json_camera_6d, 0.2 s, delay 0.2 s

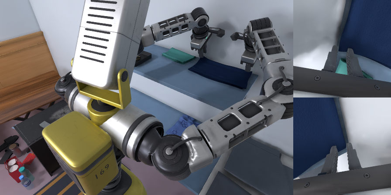R 446 -135 761, 33 47 82, 57 -79 22, 20. L 280 -222 876, 33 47 82, -57 79 -23, 20. Base. Camera 873, -3 -78 -63
{"right": {"position": [0.446, -0.135, 0.761], "rotation": [-0.752, -0.394, 0.528, 0.570, -0.791, 0.221], "gripper": 0.020}, "left": {"position": [0.280, -0.222, 0.876], "rotation": [0.756, 0.389, -0.526, -0.566, 0.793, -0.226], "gripper": 0.020}, "base": [0.000, 0.000, 0.000]}

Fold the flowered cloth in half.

{"right": {"position": [0.417, -0.136, 0.719], "rotation": [-0.753, -0.394, 0.528, 0.599, -0.743, 0.300], "gripper": 0.027}, "left": {"position": [0.251, -0.223, 0.834], "rotation": [0.756, 0.390, -0.527, -0.595, 0.744, -0.303], "gripper": 0.026}, "base": [0.000, 0.000, 0.000]}
